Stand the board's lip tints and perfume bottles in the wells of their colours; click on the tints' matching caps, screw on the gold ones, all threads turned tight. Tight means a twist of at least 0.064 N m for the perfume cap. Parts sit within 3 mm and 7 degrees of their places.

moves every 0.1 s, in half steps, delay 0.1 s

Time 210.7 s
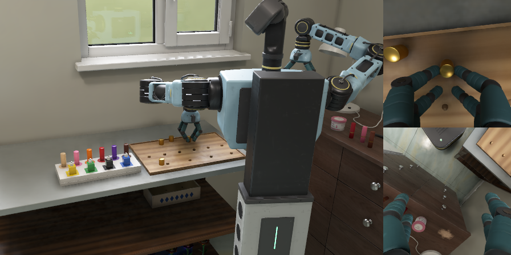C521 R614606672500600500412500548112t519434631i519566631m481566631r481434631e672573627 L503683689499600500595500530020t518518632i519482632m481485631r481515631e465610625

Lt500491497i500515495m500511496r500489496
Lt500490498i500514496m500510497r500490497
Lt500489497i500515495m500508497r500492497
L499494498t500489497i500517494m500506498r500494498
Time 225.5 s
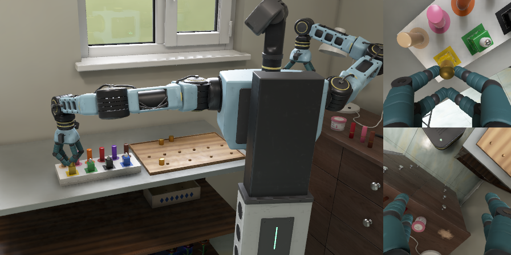C521 R614606672500600500412500548112t519434631i519566631m481566631r481434631e672574628 L390669593500600501592500460016t518515630i519484631m481495626r481505626e444595541

L483500515498658501500e489504527
L486500518498658501500e490506527
L490502522500660500500
L496500524500660500500
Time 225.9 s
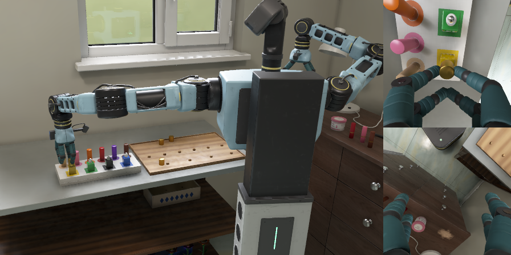C521 R614606672500600500412500548112t519434631i519566631m481566631r481434631e672574627 L388669596500600500528500404016t518515630i519484631m481495626r481505626e442596545

L503500525500660500500
L508500523501658502500
L512500521501658502500
L517500518501658502500e502506504
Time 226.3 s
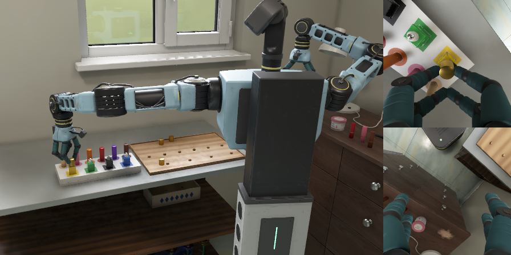C521 R614606672500600500412500548112t519434631i519566631m481566631r481434631e672574627 L389669600500600500444500417016t518515630i519484631m481495626r481505626e441595547

L522500514500660500500e501506497
L524502509500660500500e505504491
L526502503500658500500e504502489
L526500499500658500500e508498483
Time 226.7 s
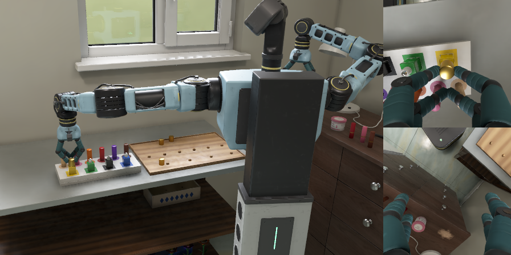C521 R614606672500600500412500548112t519434631i519566631m481566631r481434631e672574627 L391669602500600500402500480016t518515630i519484631m481495626r481505626e441596547

L525500493500654500500e509498481
L520500491500628500500e508500483
L515500491500596500500
L510500493500558500500
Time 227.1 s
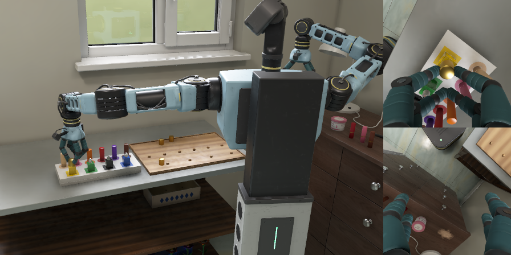C521 R614606672500600500412500548112t519434631i519566631m481566631r481434631e672574627 L395669601500600500417500556016t518515630i519484631m481495626r481505626e442596545

hold
hold
L502500499
hold
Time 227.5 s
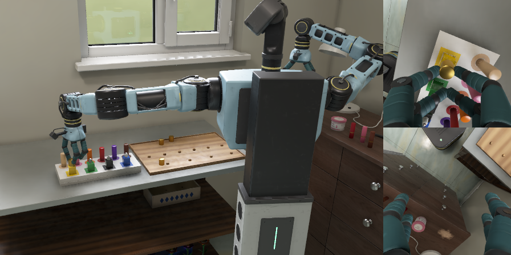C521 R614606672500600500412500548112t519434631i519566631m481566631r481434631e672574627 L396669601500600499429500570016t518515630i519484631m481495626r481505626e443596543

hold
L502502499t500488495i500521490m500513493r500487493
Lt500501500i500501500m500499500r500499500
Lt500502500i500498500m500498500r500502500
L500500500502492499500t500504500i500496500m500496500r500504500
L495496503503452501500t500506500i500494500m500490501r500510501
L487492506501406502500t500507501i500494500m500488503r500512503
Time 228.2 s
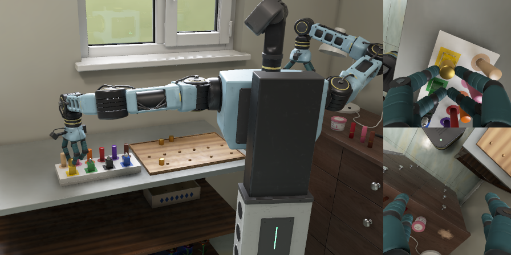C521 R614606672500600500412500548112t519434631i519566631m481566631r481434631e672574627 L396670601500600500427500569023t518519630i519480631m481492627r481508627e443596544

L484492508500372500500t500503501i500496500m500488503r500512503
L480494505500354500500m500491503r500509503e494504520
L478496501500348500500
L478498495501346502500
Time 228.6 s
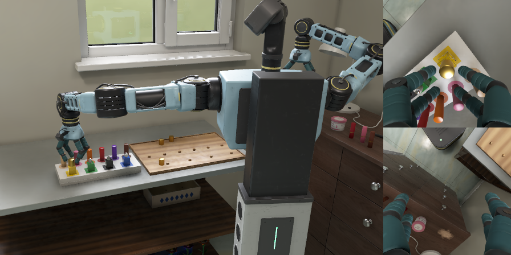C521 R614606672500600500412500548112t519434631i519566631m481566631r481434631e672574627 L393669602500600500400500507032t518524631i519476631m481479630r481521630e442596546

L480498490501346502500m500498501r500502501
L482498486500354500500t500494500i500506500m500505500r500495500
L488498488500392500500t500488500i500512500m500511500r500489500
L494500492i500512500m500511500
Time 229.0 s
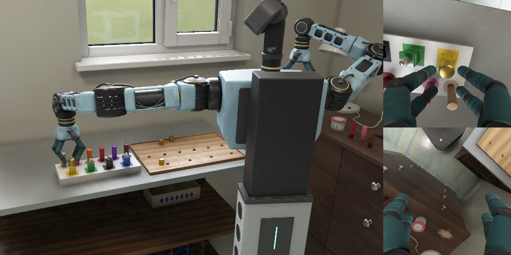C521 R614606672500600500412500548112t519434631i519566631m481566631r481434631e672574627 L389669601500600500427500431026t518520631i519478631m481479631r481521631e441595548

Lt500497499i500505499m500506499r500495499
Lt500489494i500519491m500516492r500485492
Lt500480489i500532482m500527483r500473484
L502500499t500476487i500536478m500529480r500471481
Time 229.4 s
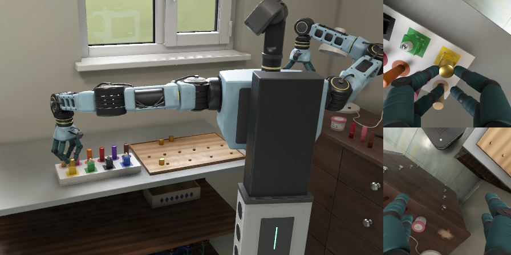C521 R614606672500600500412500548112t519434631i519566631m481566631r481434631e672574627 L388669600500600500441500420017t518516630i519483631m481493628r481507627e441595548

Lt500475487i500537477m500525483r500475483
Lm500524484r500476484
L502498499500506500500t500476488
L505500502500534500500e503508501
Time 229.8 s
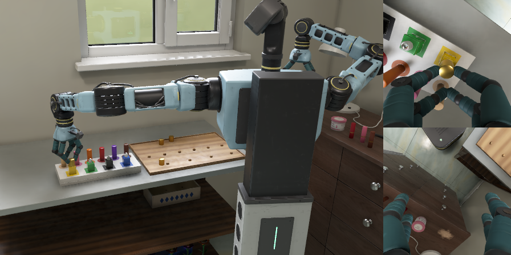C521 R614606672500600500412500548112t519434631i519566631m481566631r481434631e672574627 L389669600500600500441500420016t518515630i519483631m481495626r481505626e441595548

L509500505500564500500
L511500506501578502500
L511502506500576500500
L511502504500562500500
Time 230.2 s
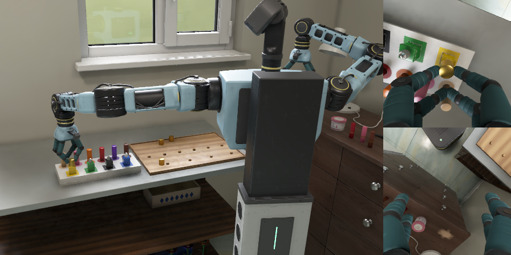C521 R614606672500600500412500548112t519434631i519566631m481566631r481434631e672574627 L389669601500600500418500442016t518515630i519483631m481495626r481505626e441596547

L511502504500552500500
L508502503500544500500
L507500501500540500500
L507500501500540500500
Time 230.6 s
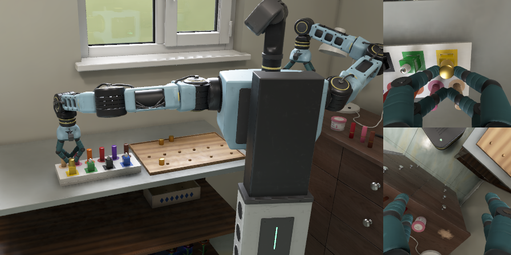C521 R614606672500600500412500548112t519434631i519566631m481566631r481434631e672574627 L391669602500600500406500466016t518515630i519483631m481495626r481505626e441596547

L509502500500540500500
L508502498501540502500
L508500498501538502500
L508500498502538499500
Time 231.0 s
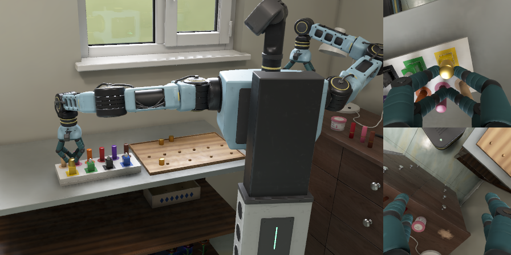C521 R614606672500600500412500548112t519434631i519566631m481566631r481434631e672574627 L392670602500600499401500488016t518515630i519483631m481495626r481505626e441596547

L508500498502538499500
L508500498500540500500
L508500498500540500500
L507500497500540500500e505506496
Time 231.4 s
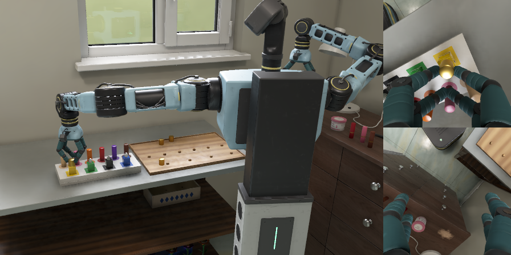C521 R614606672500600500412500548112t519434631i519566631m481566631r481434631e672574627 L393669602500600500400500509016t519515630i519483631m481495626r481505626e442595546

L507500497500538500500
L507500497501532502500
L505500497501524502500
L505500497500518500500
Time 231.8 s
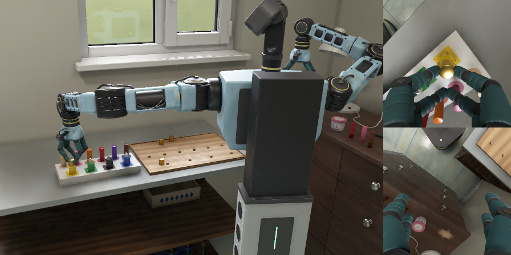C521 R614606672500600500412500548112t519434631i519566631m481566631r481434631e672574627 L394670602500600500405500531016t519515630i519483631m481495626r481505626e442596545

L501498497500496500500
hold
hold
hold
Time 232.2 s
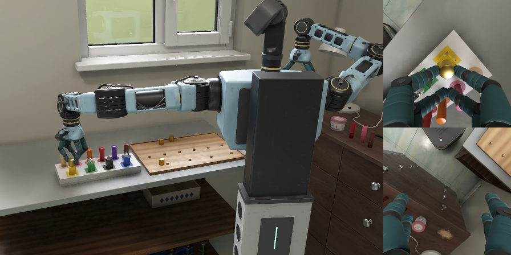C521 R614606672500600500412500548112t519434631i519566631m481566631r481434631e672574627 L394669602500600500405500532016t519515630i519483631m481495626r481505626e442596545

hold
L502500499t499484494i500526487m500516491r500484491
Lt500496499i500507498m500504498r500496498
Lt500501500i500498500m500499500r500501500
Lt500503500i500496500m500497500r500503500
L501496497t500506500i500494500m500491501r500509501
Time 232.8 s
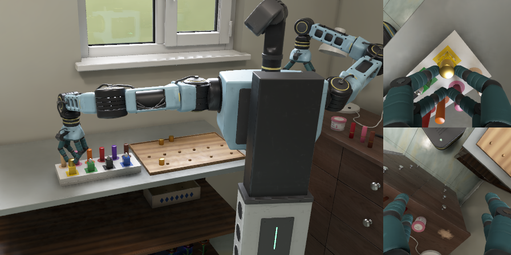C521 R614606672500600500412500548112t519434631i519566631m481566631r481434631e672574627 L394670602500600500405500531021t519518630i519481631m481493627r481507627e442596545

L504488500500498500500t500508500i500494500m500488502r500512502
L517462517500486500500t499505500i500496500m500487503r500512503
L530440537500470500500t499504501i500497500m500488503r500511503
L549440563500442500500r500508502
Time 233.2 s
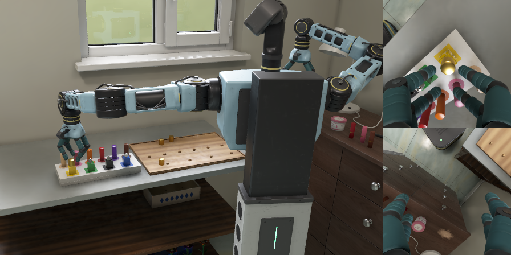C521 R614606672500600500412500548112t519434631i519566631m481566631r481434631e672574627 L395667603500600499404500527033t519524630i519476631m481482629r481518629e442596545

L566454584500416500500m500495501r500506501
L576472597500392500500
L579486598500378500500m500498501
L579494593502368499500m500498500
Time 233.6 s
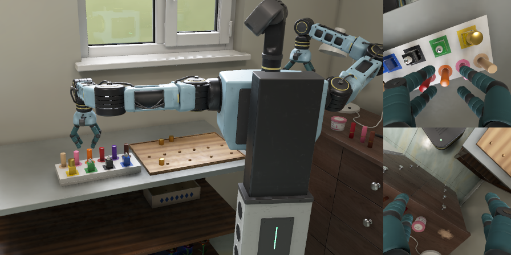C521 R614606672500600500412500548112t519434631i519566631m481566631r481434631e672574627 L405660617499600499402499481036t518526631i519474631m481475631r481525631e441595549

L579496589503364501500m500499500
L578498581503362501500
L578498576502360499500
L580498571502360499500
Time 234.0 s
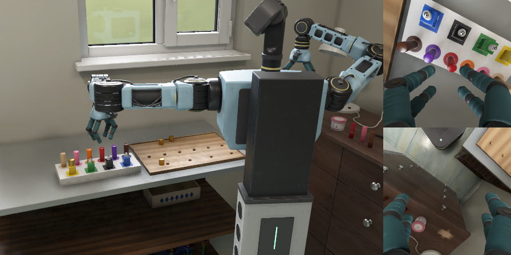C521 R614606672500600500412500548112t519434631i519566631m481566631r481434631e672574627 L417659631499600500441499419036t518526631i519474631m481474631r481525631e439595557

L581500570502360499500
L585498568500360500500
L589498569500358500500
L595498570500358500500
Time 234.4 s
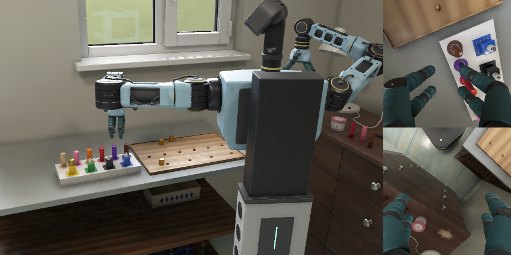C521 R614606672500600500412500548112t519434631i519566631m481566631r481434631e672574627 L430659643500600499514499401036t518526631i519474631m481474631r481526631e437596566

L601498574503360501500
L606500581503360501500e505504586
L612500584503360501500e512500596
L616506592503366501500e520498610
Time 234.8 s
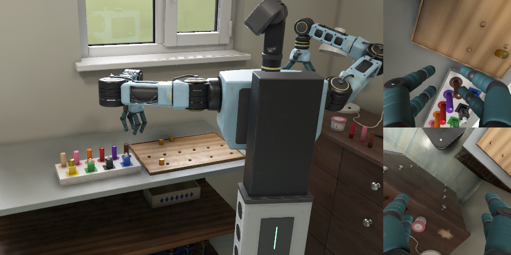C521 R614606672500600500412500548112t519434631i519566631m481566631r481434631e672573627 L448660657500600499585500447036t518526631i519474631m481474631r481526631e438597582

L615518594501372502500
L609540592503388501500
L597562585502404499500
L575576566502432499500
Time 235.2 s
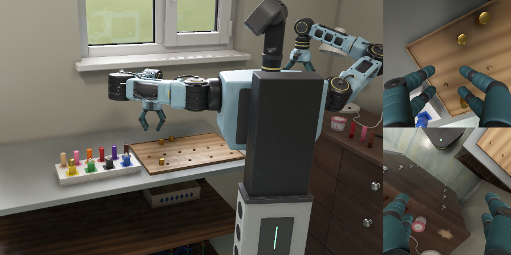C521 R614606672500600500412500548112t519434631i519566631m481566631r481434631e672574627 L464663671499600499600501503036t518526631i519474631m481474631r481526631e442598596

L552578544502454499500
L529566524
L513548509503488501500
L505528502
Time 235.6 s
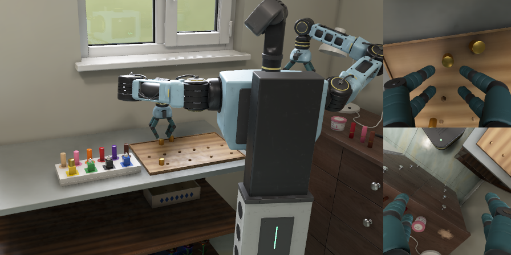C521 R614606672500600500412500548112t519434631i519566631m481566631r481434631e672574627 L472675678500600499596500528036t518526631i519474631m481474631r481526631e448602607

hold
hold
hold
hold
hold
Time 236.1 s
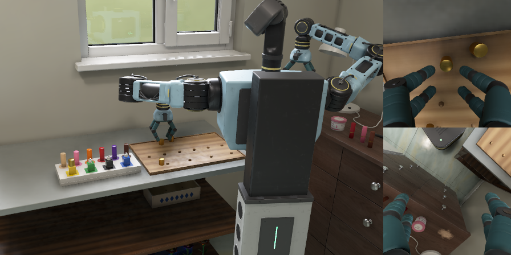C521 R614606672500600500412500548112t519434631i519566631m481566631r481434631e672574627 L472678679499600500596501530036t518526631i519474631m481474631r481526631e448604608

hold
L499498498
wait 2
L496514497t500497499i500503499m500503499r500498500
L496528497t500493498i500510498m500510498r500491498
L496534497t500489500i500510500m500510500r500490500
L499530498t500489501i500511501m500510501r500490501
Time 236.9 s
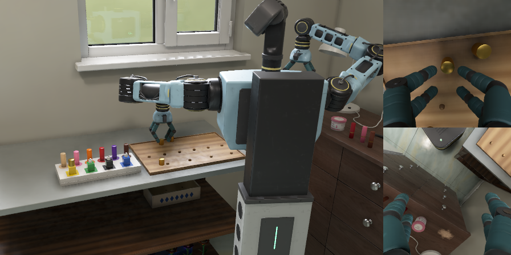C521 R614606672500600500412500548112t519434631i519566631m481566631r481434631e672574627 L472680679499600500596501530026t518522630i519479630m481479630r481521630e449604608

Lt500498501i500501501m500501501r500498501
Lt500497498i500509497m500507498r500494498
Lt500492495i500518491m500514493r500487493
Lt500490495i500519492m500515493r500486493
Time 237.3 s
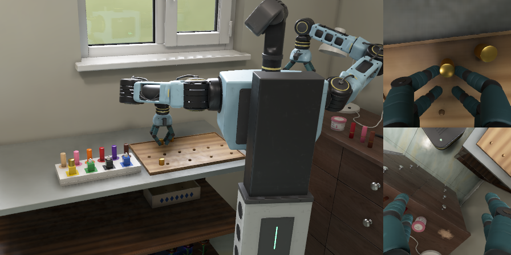C521 R614606672500600500412500548112t519434631i519566631m481566631r481434631e672574627 L472683679499600500596501530018t518517631i519484631m481489629r481511629e449606609

Lt500494498i500510496m500503498r500497498
Lt500496499i500506498m500496502r500504502
L501494497
L499460498
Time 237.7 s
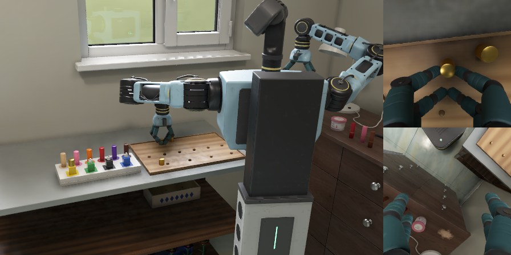C521 R614606672500600500412500548112t519434631i519566631m481566631r481434631e672574627 L472683679499600500596501530018t518518630i519484630m481492627r481509627e449606609

L497422495500498500500t500493498i500510497m500501500r500499500e489466492
L486392480500494500500
L473382462500488500500i500511497m500503499r500497499
L456390439499478498500t500492497i500514495m500505498r500495498
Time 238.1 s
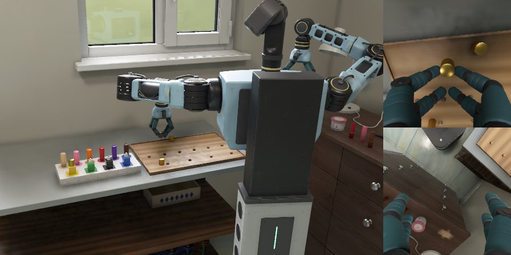C521 R614606672500600499412500548112t519434631i519566631m481566631r481434631e672574627 L470672677499600500595501531018t518517630i519483631m481492628r481509628e447602607

L444410422499468498500t500490497i500516494m500506497r500494497
L433438410497460499500t500489496i500518493m500507497r500493497
L430462402498454501500t500487495i500520491m500508496r500491496
L429480401498450501500t500486495i500522490m500510495r500490495
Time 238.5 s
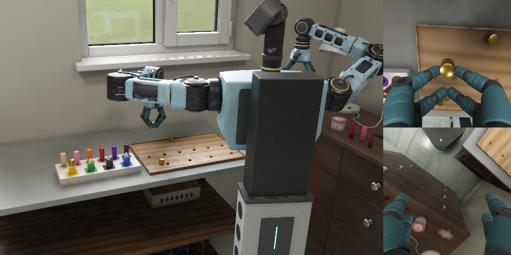C521 R614606672500600499412500548112t519434631i519566631m481566631r481434631e672574627 L461658665500600500588500547017t518517630i519484631m481494627r481507627e441597594

L430490402498448501500
L433496408498448501500
L434498411498448501500
L435500413500448500500
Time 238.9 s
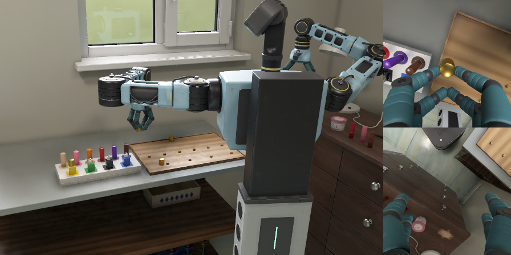C521 R614606672500600499412500548112t519434631i519566631m481566631r481434631e672574627 L450656650499600500571500570016t518516630i519484631m481495627r481506627e437596577

L434500416500448500500
L435498418500448500500t500491498i500516494m500503499r500497499
L435498418498448501500t500495499i500510496m500498501r500502501
L433498414498448501500t500494498i500511496m500499500r500501501
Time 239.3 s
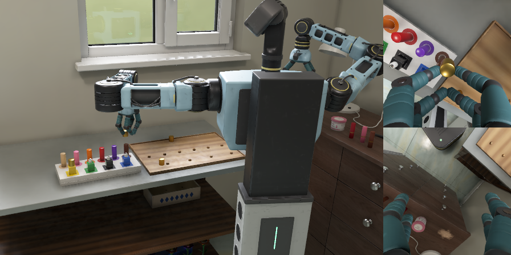C521 R614606672500600500412500548112t519434631i519566631m481566631r481434631e672574627 L438656636500600501545500589017t518517631i519484631m481494627r481507627e438596559

L433498412498450501500i500510496m500499500r500501500
L427498410500450500500e521500426
L424500408500450500500e524500429
L422508404500452500500t500494498e526502433
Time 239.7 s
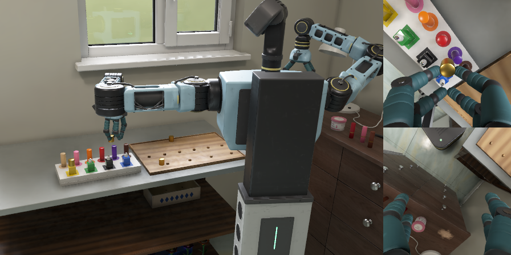C521 R614606672500600500412500548112t519434631i519566631m481566631r481434631e672574627 L428656623500600500522500598017t518517631i519484631m481493628r481508627e441595549

L422516404498456501500e526500442
L432524417498464501500i500512496m500501500r500499500e520500458
L446530432498474501500i500510496m500500501r500500501e516500468
L466530456498484501500t500493497i500513495m500502499r500498499e509500481
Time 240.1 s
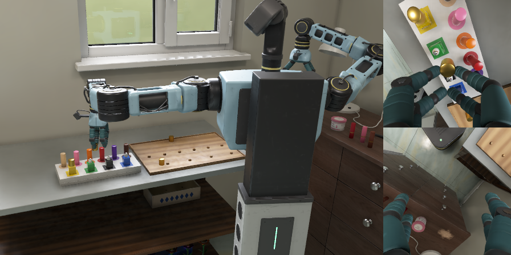C521 R614606672500600500412500548112t519434631i519566631m481566631r481434631e672574627 L416659609500600500498500600017t518517631i519484631m481493628r481508627e445595540

L484526475t500494498i500510496m500500499r500500501
L495516489r500500499
Lr500501500
Lm500500501
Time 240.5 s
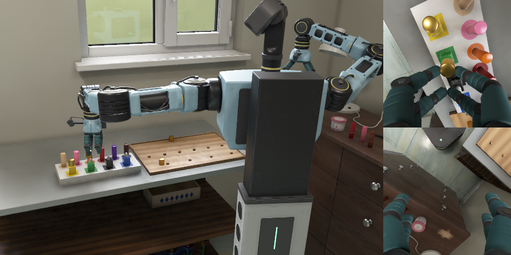C521 R614606672500600500412500548112t519434631i519566631m481566631r481434631e672574627 L412664605500600499493501600017t518517630i519484630m481493627r481508628e446595538

L502500499501500502500
hold
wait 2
L505500497
L510504498
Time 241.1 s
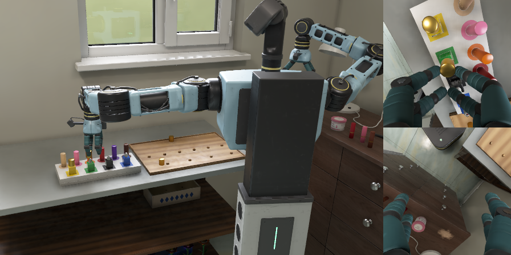C521 R614606672500600500412500548112t519434631i519566631m481566631r481434631e672574627 L412664605499600500493500600017t518517630i519484630m481493628r481509628e446595537

L510508498
L506510499
L504510498
L502510499
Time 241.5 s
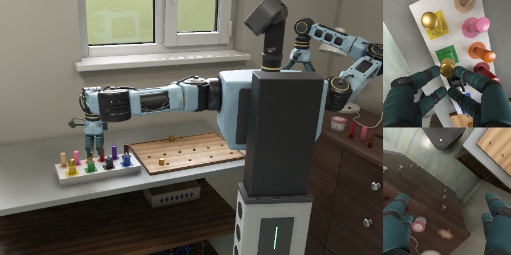C521 R614606672500600500412500548112t519434631i519566631m481566631r481434631e672574627 L414665605499600500493500600017t518517630i519484630m481493628r481509628e446595537

L501510497
L501510497
L501510497
L502510499
